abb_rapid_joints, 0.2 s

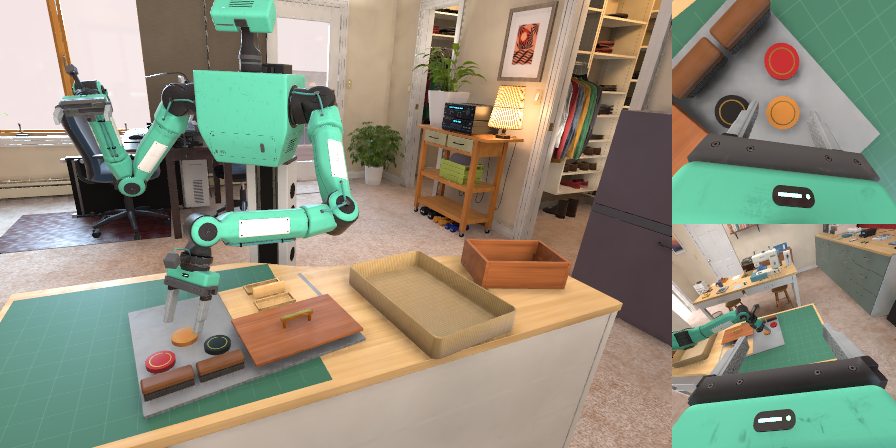R joints 0 36 46 144 -91 82 -3, 412 -349 1153, 78 57 -27, 57 -82 -8, 110. L joints 46 21 -54 80 -145 77 33, 712 118 773, 39 -8 -92, -20 -98 0, 73. Torso joints 633. Base. Camera 1338 579 1293, -91 -19 -36, -22 97 5
T_ROB_R: MoveAbsJ [0.4,36.3,46.0,143.7,-90.5,81.7,-2.9], vmax, fine, tool0;
T_ROB_R: g_MoveTo 110.0;
T_ROB_L: MoveAbsJ [46.1,21.0,-54.1,80.3,-145.3,76.6,33.0], vmax, fine, tool0;
T_ROB_L: g_MoveTo 73.0;
Set_torso [633.4];
Set_base [0.0,0.0,0.0];

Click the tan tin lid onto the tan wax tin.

T_ROB_L: MoveAbsJ [45.3,20.7,-54.5,78.6,-145.9,74.4,32.7], vmax, fine, tool0;
